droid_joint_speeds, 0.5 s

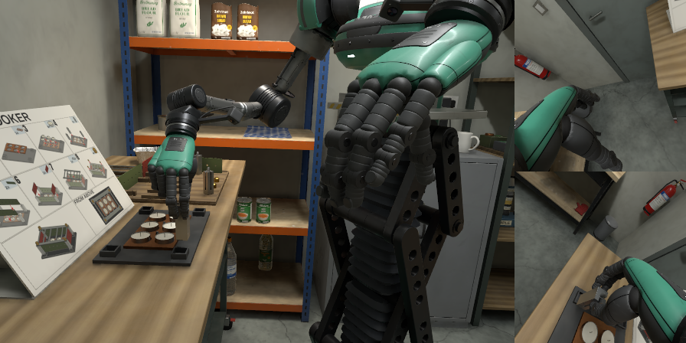R joints 19 22 -31 94 46 -66 -31, 455 -63 961, 1 0 -100, 52 86 0, 17, tips 15 31 124, 24 62 125, 7 63 126, -10 43 56, -22 42 51. L joints -13 48 15 130 42 -79 20, 393 337 1113, 0 1 -100, -100 1 0, 96, tips 15 12 123, 21 -106 124, 4 -106 125, -13 -107 122, -28 -104 102. Torso joints 462. Base. Camera 639 547 1191, -48 -85 -24, -87 48 3

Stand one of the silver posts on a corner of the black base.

[0.07, -0.06, -0.04, -0.15, 0.03, 0.03, -0.10, 0.98, 0.000, 0.000, 0.000, 0.000, 0.000, 0.000, 0.000, 0.000, 0.000, 0.000, 0.000, 0.000, 0.000, 0.000, 0.000, 0.00, 0.00, 0.00, -0.01, 0.00, 0.00, 0.00, 0.00, 0.000, 0.000, 0.000, 0.000, 0.000, 0.000, 0.000, 0.000, 0.000, 0.000, 0.000, 0.000, 0.000, 0.000, 0.000, 0.000, 0.000, 0.000, 0.000]
